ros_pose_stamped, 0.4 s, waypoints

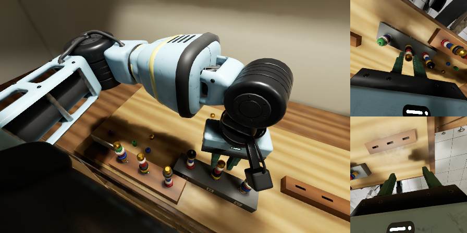R 389 -318 962, -1 0 -100, -1 -100 0, 70. L 390 8 935, 1 0 -100, -24 97 0, 25. Base. Camera 199 35 1268, 61 30 -74, 45 -90 0
right_pose: {position: {x: 0.3892, y: -0.3183, z: 0.9620}, orientation: {x: -1.000, y: 0.007, z: 0.003, w: 0.002}}
right_gripper: {position: 0.0704}
left_pose: {position: {x: 0.3905, y: 0.0081, z: 0.9345}, orientation: {x: -0.120, y: 0.993, z: 0.000, w: 0.005}}
left_gripper: {position: 0.0249}
base: {forward: 0.0000, left: 0.0000, turn_left: 0.000}

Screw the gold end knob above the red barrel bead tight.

right_pose: {position: {x: 0.3893, y: -0.3183, z: 0.9618}, orientation: {x: -1.000, y: 0.006, z: 0.003, w: 0.002}}
left_pose: {position: {x: 0.3900, y: 0.0080, z: 0.9343}, orientation: {x: -0.564, y: 0.826, z: -0.003, w: 0.001}}
base: {forward: 0.0002, left: 0.0000, turn_left: 0.001}
